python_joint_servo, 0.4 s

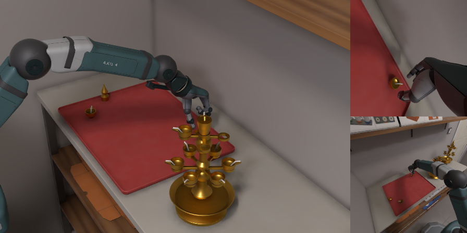R joints 9 35 77 29 -24, 738 -111 75, 4 -26 -97, 99 17 -1, 28, tips 15 17 124, 15 77 125, 7 44 74. Torso joints 491. Base. Camera -29 -1129 930, 46 70 -55, 83 -55 0
arm.servo_j([0.162, 0.612, 1.346, 0.498, -0.421])
arm.gripper.move(0.028)
arm.move_thumb(0.015, 0.017, 0.124)
arm.move_index(0.015, 0.077, 0.125)
arm.move_middle(0.007, 0.044, 0.074)
torso.move(0.491)
base.move(0.000, 0.000, 0.000)

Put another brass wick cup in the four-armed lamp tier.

arm.servo_j([0.152, 0.633, 1.354, 0.461, -0.421])
arm.move_index(0.015, 0.076, 0.125)
arm.move_middle(0.007, 0.043, 0.073)
